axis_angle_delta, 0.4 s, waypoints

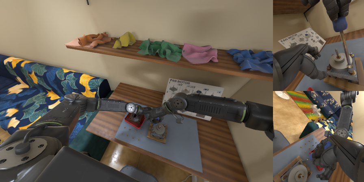R 402 4 244, -2 -7 -100, -24 97 -6, 21, tips 13 21 104, 20 55 106, 5 56 105, -9 36 47, -18 35 43. L 477 29 139, -4 -46 -89, -63 70 -33, 49, tips 13 -8 104, 20 -70 106, 5 -70 105, -8 -34 55, -18 -33 50. Base. Camera 130 27 755, 66 23 -71, 33 -94 0

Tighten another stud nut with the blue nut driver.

right position: 0.1 0.1 -0.3; rotation: 0.02 -0.01 -1.00 52.6; gripper: 0.6; thumb: 0.1 1.0 -0.2; index: -0.1 -0.8 -0.2; middle: -0.1 -0.5 -0.1; ring: 0.0 0.0 0.0; little: 0.0 0.0 0.0
left position: 0.1 0.0 0.0; gripper: 5.0; thumb: 0.0 0.0 0.0; index: 0.0 0.0 0.0; middle: 0.0 0.0 0.0; ring: 0.0 0.0 0.0; little: 0.0 0.0 0.0
